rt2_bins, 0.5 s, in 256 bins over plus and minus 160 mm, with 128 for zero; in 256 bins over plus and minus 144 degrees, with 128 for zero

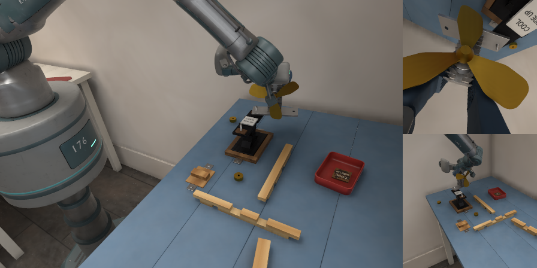R 703 238 988, 6 82 -57, -100 5 -3, 39. Base. Camera 733 -509 1340, -28 77 -58, 96 25 -12

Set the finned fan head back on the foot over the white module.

0 128 129 128 126 128 128 167 128 128 128
